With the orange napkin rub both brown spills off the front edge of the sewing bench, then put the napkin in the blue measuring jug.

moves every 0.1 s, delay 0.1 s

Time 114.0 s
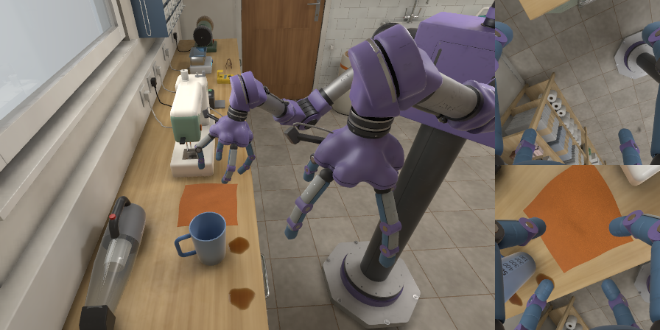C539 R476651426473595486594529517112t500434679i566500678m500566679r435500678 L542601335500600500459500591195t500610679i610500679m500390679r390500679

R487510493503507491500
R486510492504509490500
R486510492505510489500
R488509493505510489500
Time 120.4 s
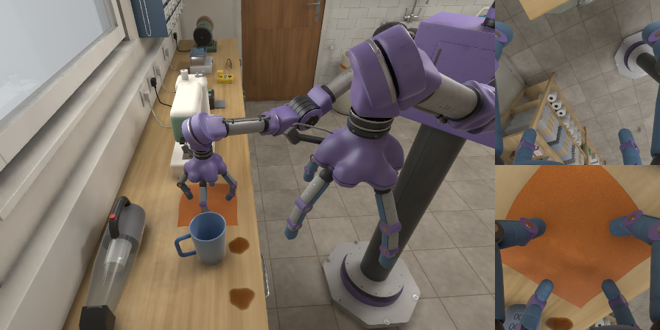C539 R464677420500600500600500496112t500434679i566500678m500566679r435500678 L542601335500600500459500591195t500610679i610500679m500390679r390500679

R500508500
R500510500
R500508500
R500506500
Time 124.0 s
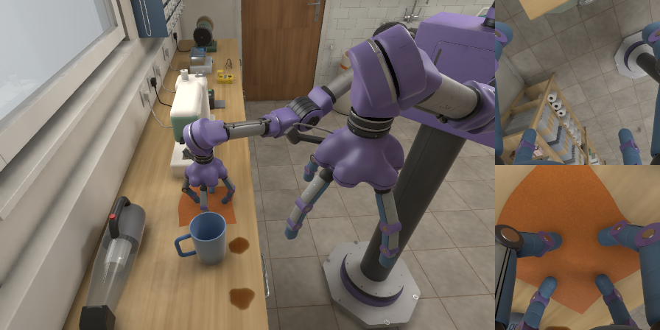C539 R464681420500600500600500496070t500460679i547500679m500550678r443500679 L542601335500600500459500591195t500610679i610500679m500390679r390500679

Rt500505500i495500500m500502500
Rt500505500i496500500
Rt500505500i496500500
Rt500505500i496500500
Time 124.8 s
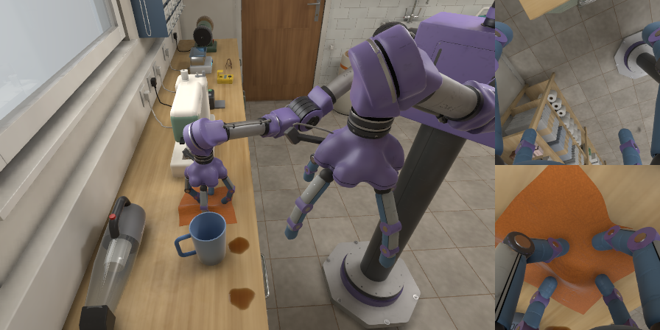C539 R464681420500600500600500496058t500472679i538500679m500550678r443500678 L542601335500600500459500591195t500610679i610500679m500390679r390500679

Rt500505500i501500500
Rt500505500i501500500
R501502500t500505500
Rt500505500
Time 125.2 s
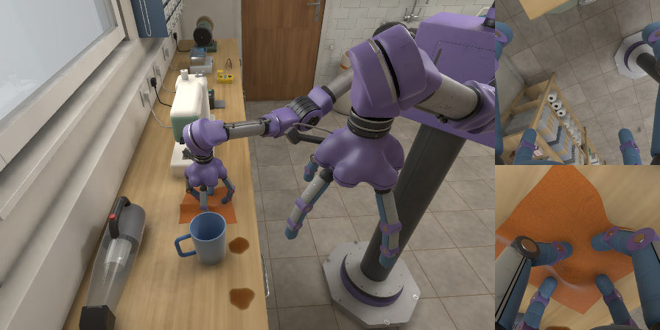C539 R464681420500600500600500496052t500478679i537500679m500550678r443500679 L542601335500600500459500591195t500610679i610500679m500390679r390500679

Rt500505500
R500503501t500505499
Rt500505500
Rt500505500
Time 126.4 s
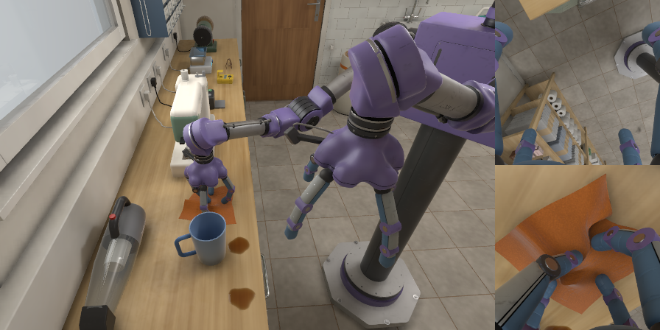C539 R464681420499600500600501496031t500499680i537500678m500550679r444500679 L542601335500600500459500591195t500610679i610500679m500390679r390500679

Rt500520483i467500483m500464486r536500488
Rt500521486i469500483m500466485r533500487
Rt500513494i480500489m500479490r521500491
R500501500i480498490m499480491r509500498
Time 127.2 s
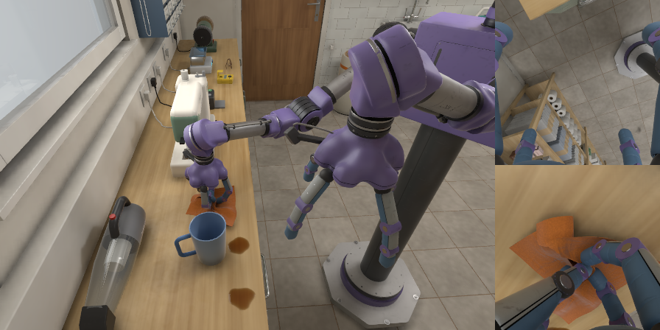C539 R464682420500600500600500496000t500514671i516503672m501532675r482500667 L542601335500600500459500591195t500610679i610500679m500390679r390500679

Ri480497488r502500499
Ri480498487
Ri479498487
hold
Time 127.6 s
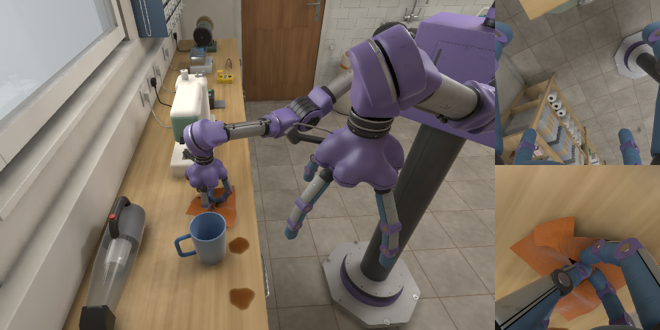C539 R464682420500600500600500496000t500513671i516502673m501531675r483500667 L542601335500600500459500591195t500610679i610500679m500390679r390500679

hold
hold
R501498500499504500500 L500500498
R502492499498508500500 L502500496500499500500
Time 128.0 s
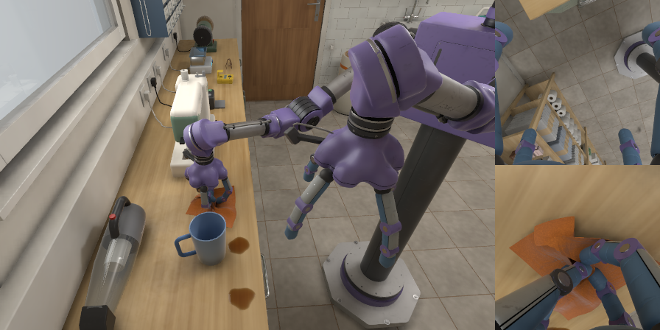C539 R464682419500600499600500494000t500513672i516501673m501531675r483500667 L542601335500600500459500591195t500610679i610500679m500390679r390500679

R502485498498512500500 L504500493
R503480497497514499500i479499486r503500499 L505500490500498500500
R504477497496516499500 L506500487500498500500
R505477496496517499500 L507500486500498500500
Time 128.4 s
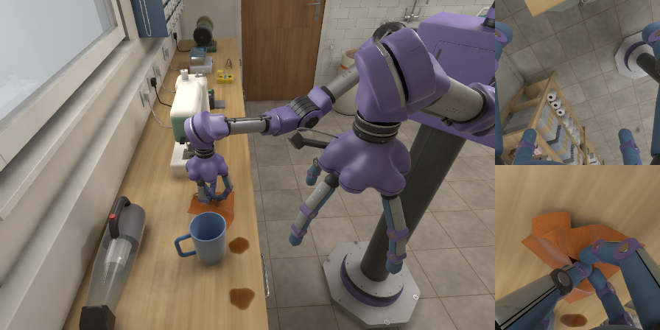C539 R465675418500600496597499477000t500513672i515501673m501531675r483500668 L543601331500600500457500590195t500610679i610500679m500390679r390500679

R506478494496518499500 L508500484500497500500
R507479493496518499500 L509500483500497500500
R509481492496517499500 L510500483500497500500
R511483489496517499500 L509500483500497500500
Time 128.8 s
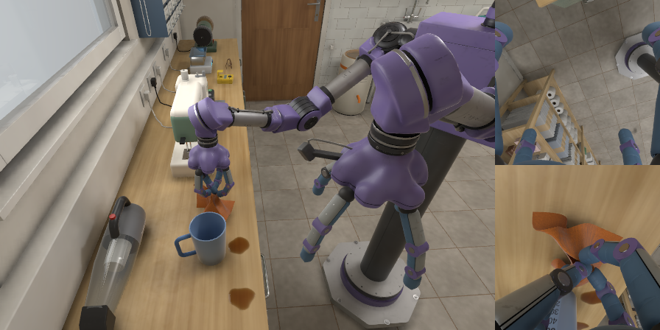C539 R468666416498599490588497452000t500513672i515501673m501531675r483499668 L547601325500600501453499588195t500610679i610500679m500390679r390500679

R513488488496517499500 L508500484500497500500
R514491488496517499500 L509500485500497500500
R514494487497518499500 L508500488
R514496486496518499500 L506500490500498500500
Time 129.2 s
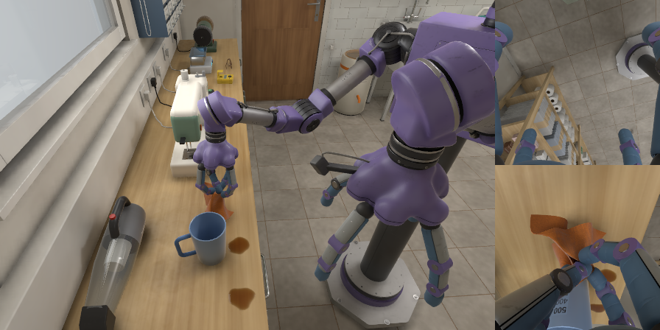C539 R474660409495599484570493429000t500513672i515500673m501531675r483499668 L551601317500600501449499586195t500610679i610500679m500390679r390500679

R516500484496517499500 L504500492
R518501483496517499500 L503500495
R521504480496517499500
R522505479496517499500 L500500499
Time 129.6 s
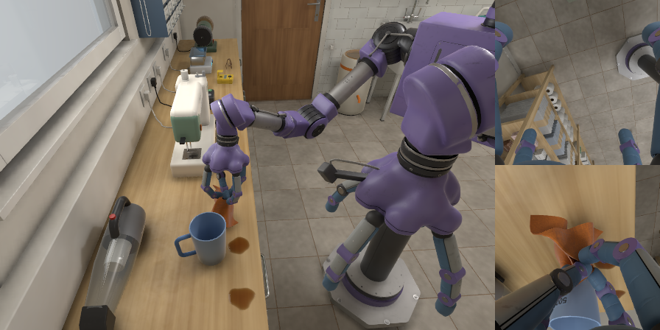C539 R480660403491598481552488415000t500513672i515500673m501531675r483499668 L552601315500600501448499585195t500610679i610500679m500390679r390500679

R522505479496517499500
R522504479496517499500
R522505480496517499500
R520506481496518499500
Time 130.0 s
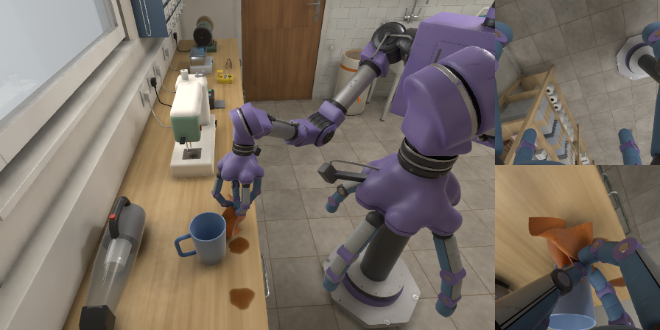C539 R491662392486596477525481405000t500513672i515500673m501531675r483499668 L552601315500600501448499586195t500610679i610500679m500390679r390500679

R516507483496518499500
R514508485496517499500
R512509486496516500500
R512515486496516500500
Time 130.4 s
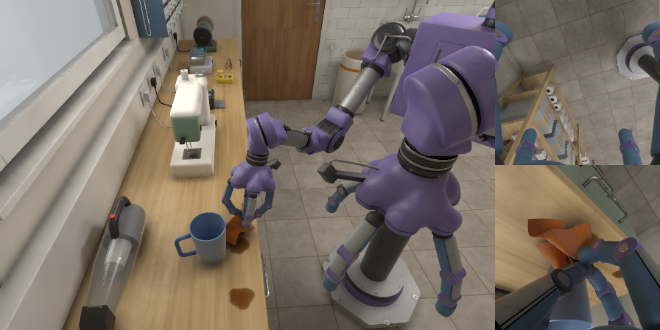C539 R497666385481595476500476403000t500513672i515500673m500531675r483499668 L552601315500600501448499586195t500610679i610500679m500390679r390500679

R510526485496516500500
R508535485497514500500
R503534489498511500500
R499526494498508500500
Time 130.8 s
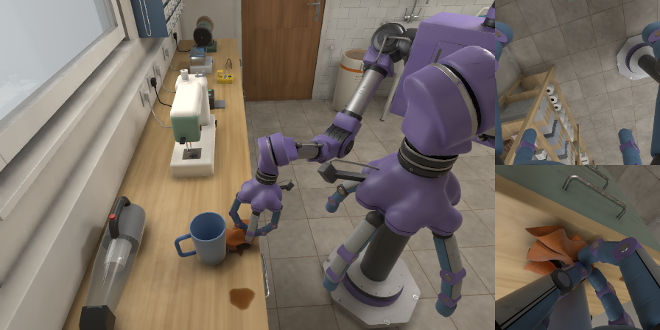C539 R500677380477594476481472406000t500513672i515500673m500531675r483499668 L552601315500600501448499586195t500610679i610500679m500390679r390500679

R498515499
hold
hold
R499502500500500500500 L500500500
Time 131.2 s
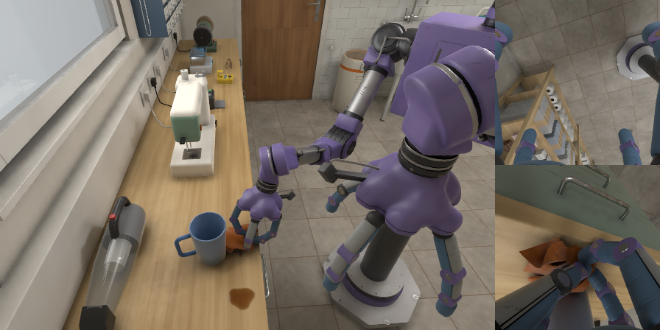C539 R499682379475594476476470407000t500513672i515500673m501531675r483500668 L552601315500600501448499586195t500610679i610500679m500390679r390500679

hold
hold
R499502499
R496503490
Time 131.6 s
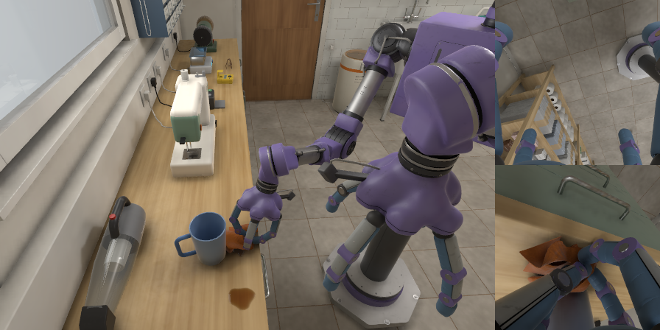C539 R499682379476594476476470408000t500513672i515500673m501531675r483499668 L552600315500600501448499586195t500610679i610500679m500390679r390500679

R491504481
R487504484500499501500
R483504494
R480503507
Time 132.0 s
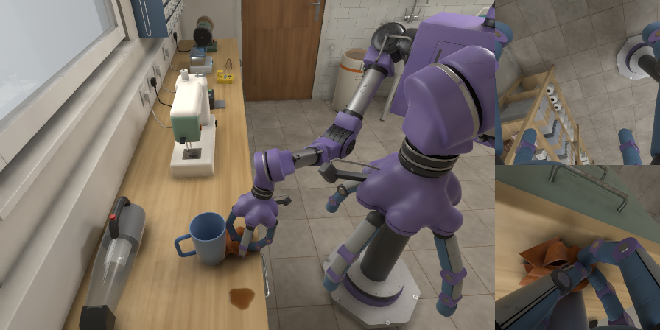C539 R495682373475594476477470407000t500513672i515500672m501531675r483499668 L552600315500600501448499585195t500610679i610500679m500390679r390500679

R480504516
R486503524
R495503527
R505503523
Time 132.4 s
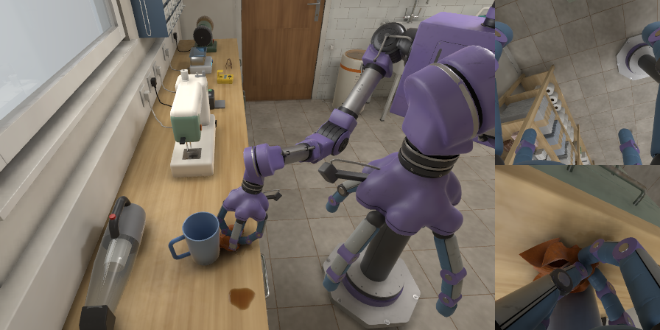C539 R489682382475594476477470408000t500513671i515500672m501531675r483500668 L552601315500600501448499586195t500610679i610500679m500390679r390500679

R514503515
R521503503
R523503492
R518503482
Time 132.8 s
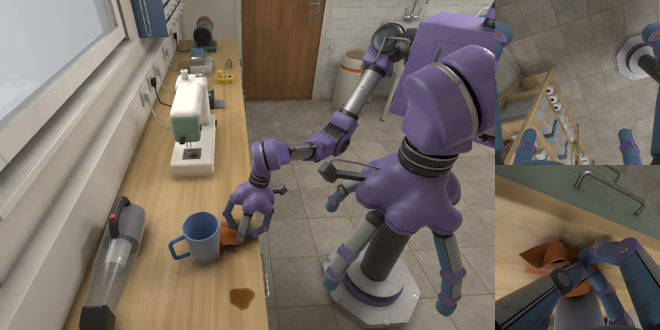C539 R495682384475594476477470408000t500513671i515500672m501531675r483500668 L552600315500600501448499586195t500610679i610500679m500390679r390500679

R510503476
R498503475
R488504479
R481504491
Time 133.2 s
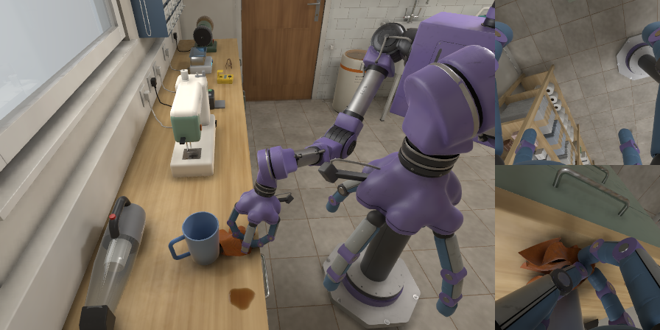C539 R497682375475594476477470407000t500513671i515500672m501531675r483500668 L552600315500600501448499585195t500610679i610500679m500390679r390500679

R479504505
R482504517
R488503523
R499503522
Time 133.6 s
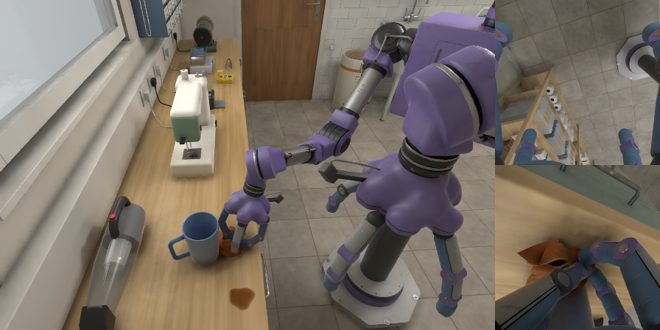C539 R490682377475594476477470408000t500513671i515500672m501531675r483500668 L552601315500600501448499586195t500610679i610500679m500390679r390500679

R510503517
R517503503
R519503487
R516503472500498501500
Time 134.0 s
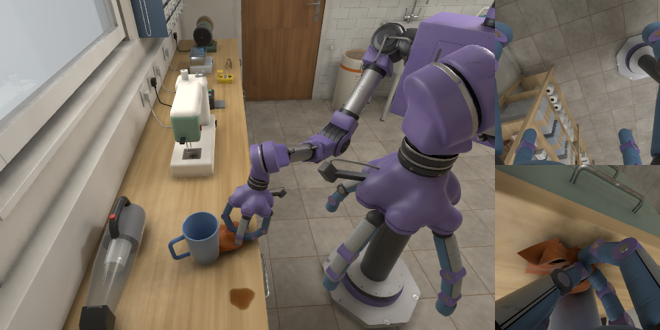C539 R495682380475594476477470408000t500513671i515500672m501531675r483500668 L552600315500600501448499586195t500610679i610500679m500390679r390500679

R511504462498496502500
R508504456497495502500
R508503455497495502500
R509503454497495503500
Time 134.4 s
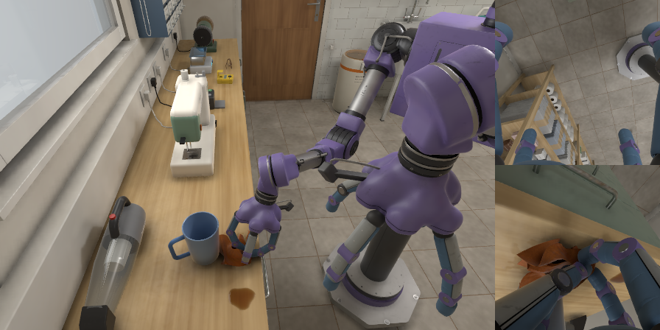C539 R498682365474592472482467407000t500513671i515500672m501531675r483500668 L552600315500600501448499586195t500610679i610500679m500390679r390500679

R508503454496495503500
R508503455496495503500
R507502457497495503500
R502502461498497502500
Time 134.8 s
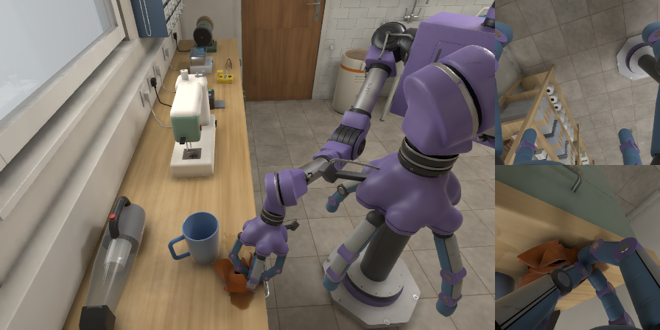C539 R501681344472590466491462408000t500513671i515500672m501531675r483499668 L552600315500600501448499586195t500610679i610500679m500390679r390500679

R495502468
R486502476
R479501485499499501500
R474501497
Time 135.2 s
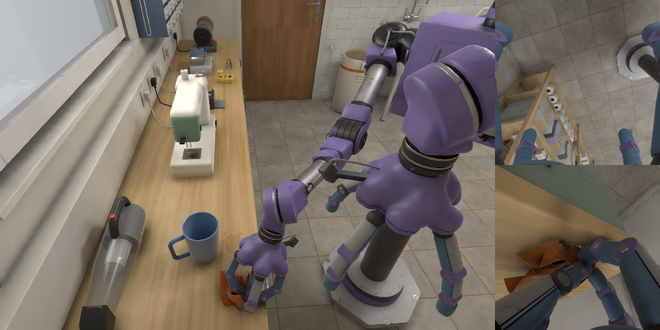C539 R497681333472589465492462408000t500513671i515500672m501531675r483499668 L552600315500600501448499586195t500610679i610500679m500390679r390500679

R474501506
R480502516
R489502522
R501502525
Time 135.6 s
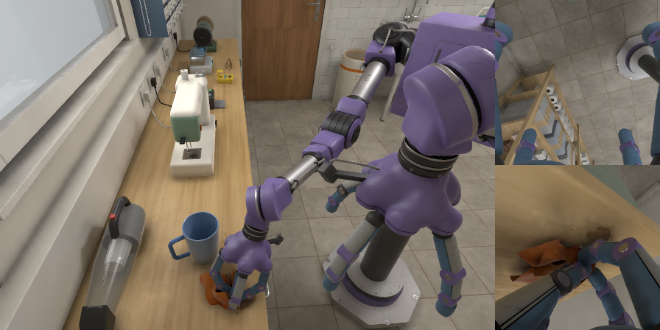C539 R488681337472589464493461408000t500513671i515500672m501531675r483500668 L552601315500600501448499586195t500610679i610500679m500390679r390500679

R512503524
R520504519
R524504512
R525504500
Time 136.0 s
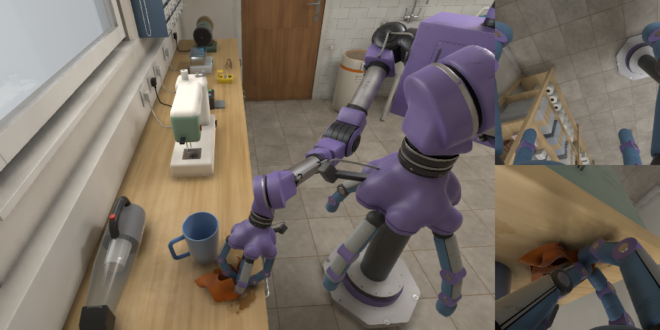C539 R494682346471589464493460409000t500513671i515500672m501531675r483500668 L552600315500600501448499586195t500610679i610500679m500390679r390500679

R522504488
R515504479
R506504474
R494503475500500499500
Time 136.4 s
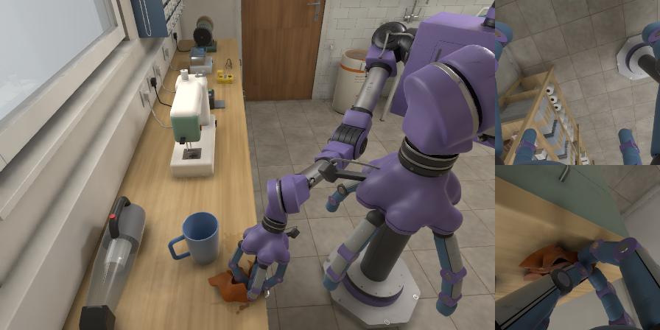C539 R500682339471589464493461408000t500513671i515500672m501531675r483499668 L552600315500600501448499586195t500610679i610500679m500390679r390500679

R485503480
R477502490
R475501501
R478501514
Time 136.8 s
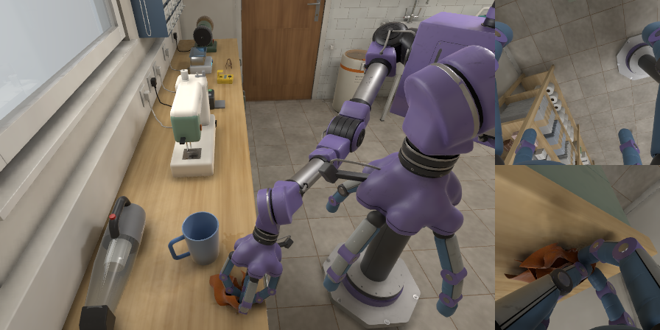C539 R492682334472589464492461408000t500513671i515500672m501531675r483499667 L552601315500600501448499586195t500610679i610500679m500390679r390500679

R486502522
R499502524
R511503521
R520504510
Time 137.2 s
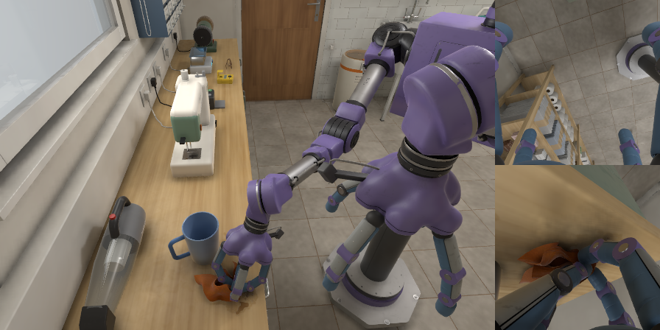C539 R490682342472589464492460409000t500513671i515500672m501531675r483499668 L552601315500600501448499586195t500610679i610500679m500390679r390500679

R523504499
R517504496
hold
hold
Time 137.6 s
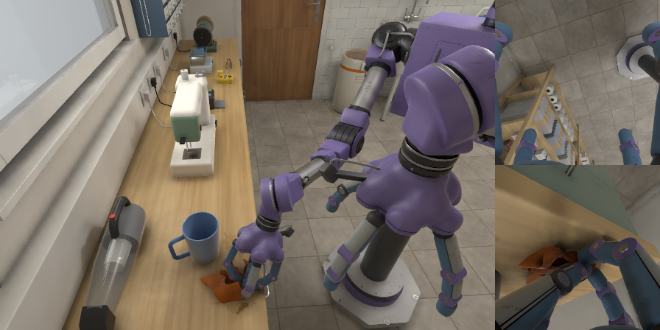C539 R496682343471589464492460409000t500513671i515500672m501531675r483499668 L552600315500600501448499585195t500610679i610500679m500390679r390500679

hold
R503504498
R508504491500499500500
R513504483499498500500
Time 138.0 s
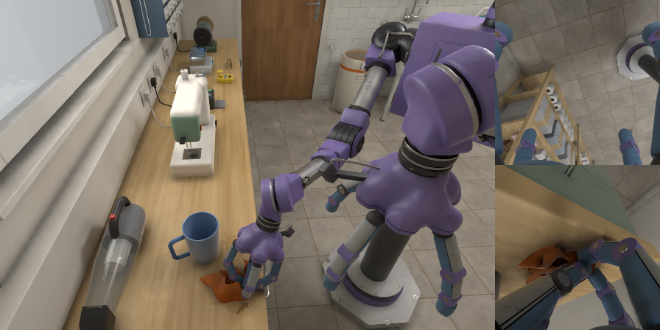C539 R497682341471589464493460408000t500513671i514500672m501531675r483499668 L552600315500600501448499586195t500610679i610500679m500390679r390500679

R516504479499497500500
R514503478499497500500
R512503477499497500500
R507503477499498500500
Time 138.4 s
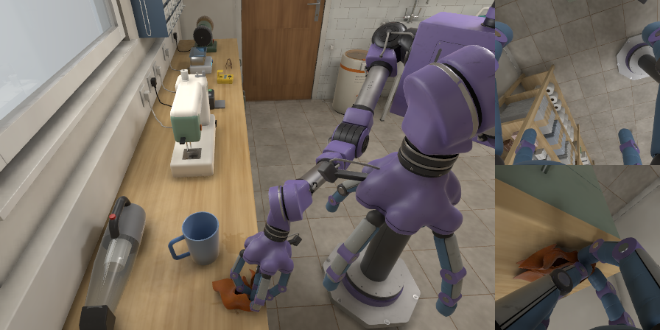C539 R502682333472588462496459409000t500513671i515500672m501531675r483499668 L552600315500600501448499586195t500610679i610500679m500390679r390500679

R500503478
R493503481
R485503491
R481503503
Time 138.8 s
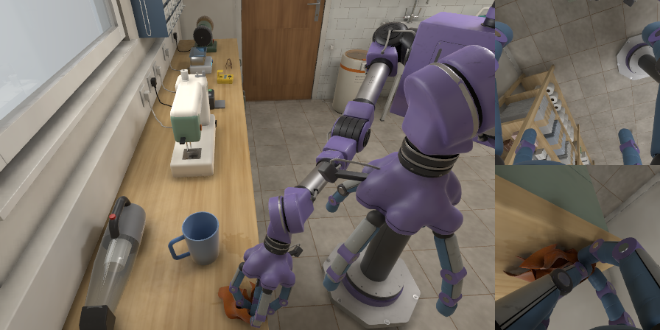C539 R501682325473588461497459409000t500513671i515500672m501531675r483499668 L552600315500600501448499586195t500610679i610500679m500390679r390500679

R485503514
R493502521
R506503520
R514503514
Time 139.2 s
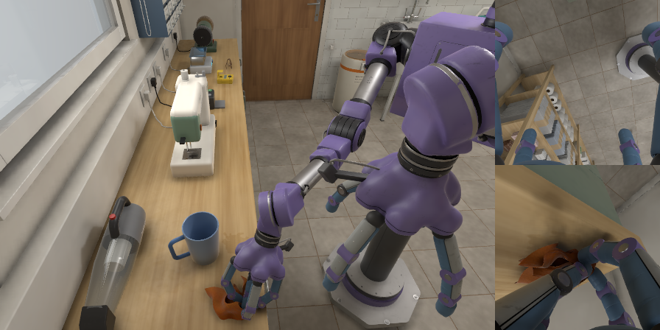C539 R497682332473588460497458409000t500513671i515500672m501531675r483499668 L552601315500600501448499586195t500610679i610500679m500390679r390500679

R518503502
R517503492
R512504483
R504504480
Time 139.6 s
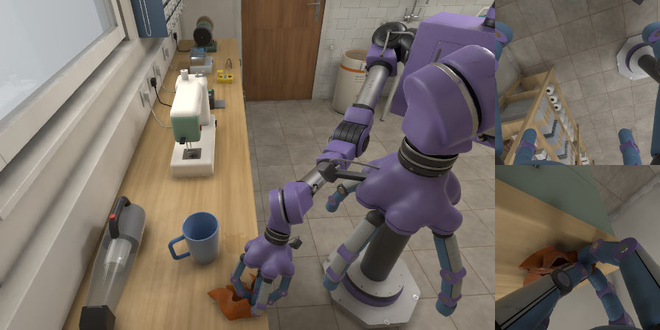C539 R502682330472588460497458409000t500513671i515500672m501531675r483499668 L552600315500600501448499585195t500610679i610500679m500390679r390500679

R493503483
R484503491
R481503504
R484503515
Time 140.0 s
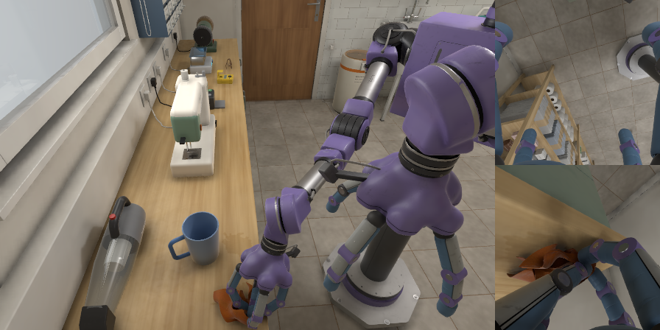C539 R499682325473588461497458409000t500513671i515500672m501531675r483499667 L552601315500600501448499585195t500610679i610500679m500390679r390500679

R491503522
R498503524
R499503525
R498504524
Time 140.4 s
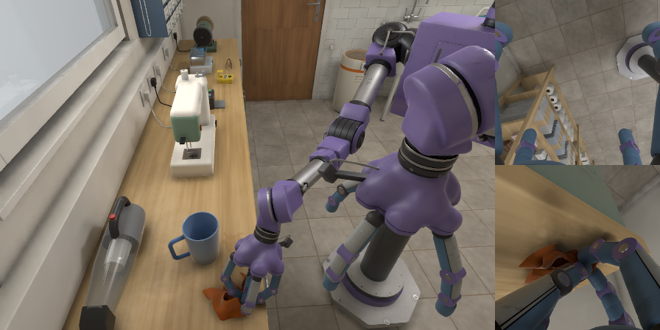C539 R496682334473588460497458409000t500514671i515500672m501531675r483499668 L552601315500600501448499586195t500610679i610500679m500390679r390500679

R498503516
R499503507
hold
hold
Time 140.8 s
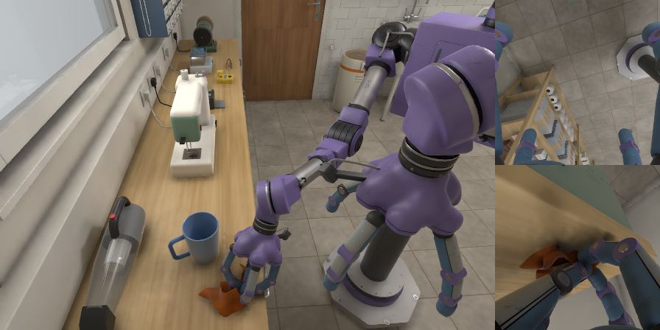C539 R495682339473588460497458409000t500514671i515500672m501531675r483499668 L552600315500600501448499585195t500610679i610500679m500390679r390500679

R500492502
R500478501502501499500
R500462500502503499500
R499452500502503498500
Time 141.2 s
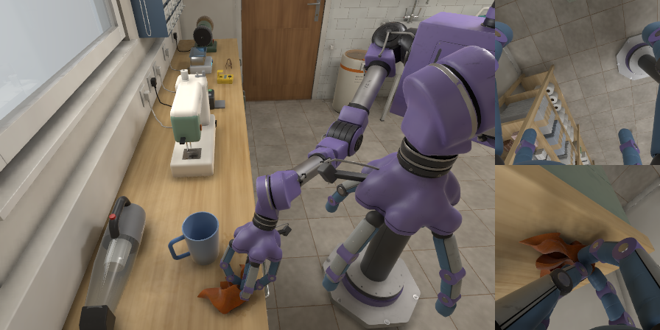C539 R495673339473588462495459409000t500513671i515500673m501531675r484499667 L552601315500600501448499586195t500610679i610500679m500390679r390500679

R496449504503503498500 L500500500
R491447508503504498500
R486450514503505497500
R481453520504506497500
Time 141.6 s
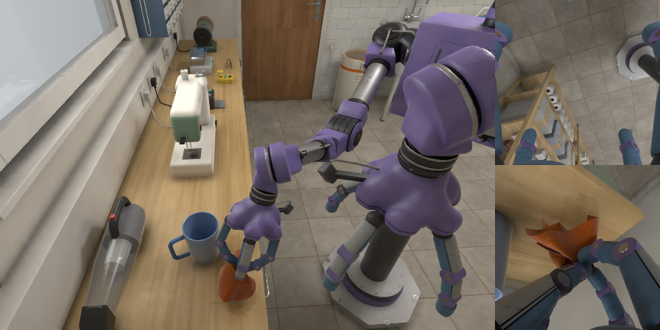C539 R492652343473591467488463408000t500513671i515500673m501531675r484499667 L552601315500600501448499586195t500610679i610500679m500390679r390500679

R476458525504506496500
R473462527504506496500
R470466531505506496500
R469470533505506496500
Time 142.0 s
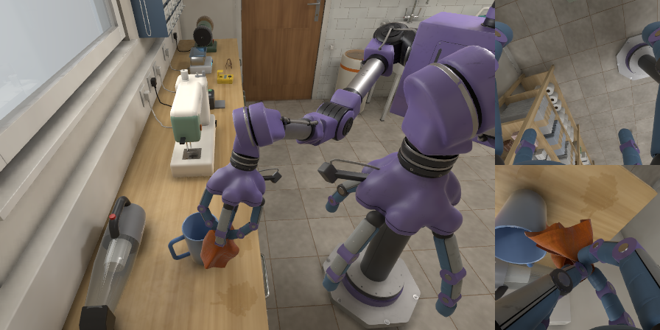C539 R482637353475593474479468407000t500514671i515500672m501531675r484499667 L552601315500600501448499586195t500610679i610500679m500390679r390500679

R468479534504506497500
R469489533503505498500
R475500526502503499500
R482507519501502499500
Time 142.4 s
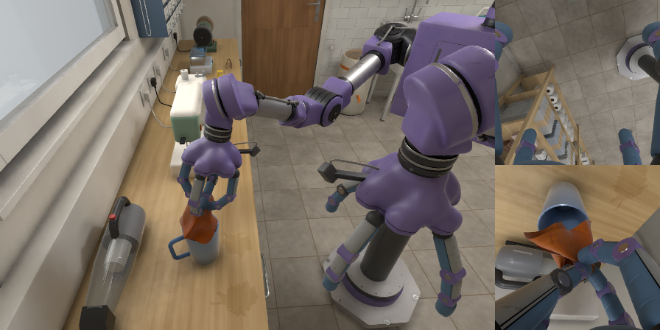C539 R469630369478596481471475408000t500514671i515500672m501531675r484499667 L552601315500600501448499586195t500610679i610500679m500390679r390500679

R491507510
hold
R500500500501500501500
hold
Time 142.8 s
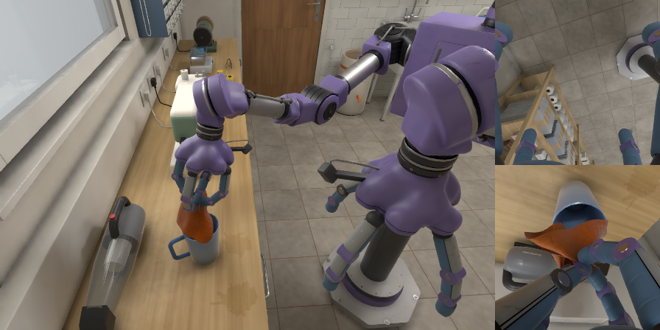C539 R466632372478596482470475408000t500514671i515500672m501531675r484499667 L552601315500600501448499586195t500610679i610500679m500390679r390500679

hold
hold
hold
hold
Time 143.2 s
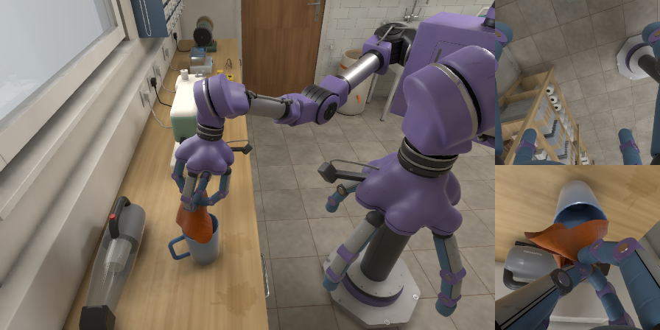C539 R466632372478596482470476408000t500514671i515500672m501531675r484499667 L552601315500600501448499586195t500610679i610500679m500390679r390500679

hold
hold
R501506499502500497500
R501513498504500494500
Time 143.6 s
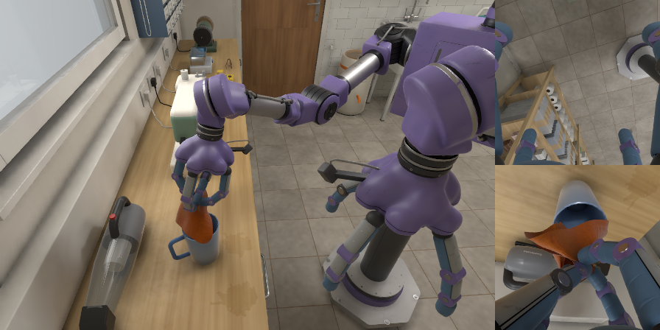C539 R466633372479596483469477408000t500514671i515500672m501531675r484499667 L552600315500600501448499586195t500610679i610500679m500390679r390500679

R500518498505500493500
R500520499505500493500
R501522499503500496500
R501523499
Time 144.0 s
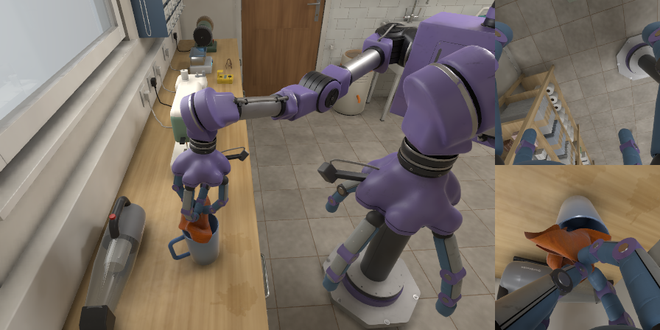C539 R467641371488599489468486406000t500514671i515500672m501531675r484499667 L552601315500600501448499586195t500610679i610500679m500390679r390500679

R500524500
R500520500500500500500
R500516500
R500512500
